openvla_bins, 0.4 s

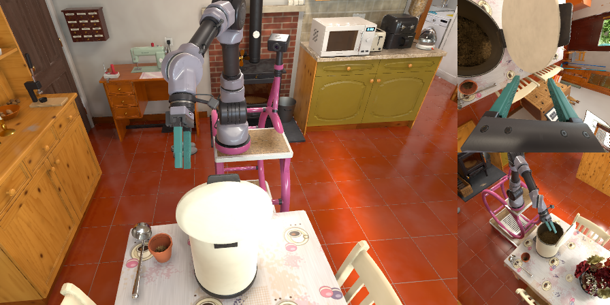R -115 28 697, 3 100 -9, -14 -9 -99, 60. Camera 1793, -2 -81 -59

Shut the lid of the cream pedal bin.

190 123 97 117 99 125 191
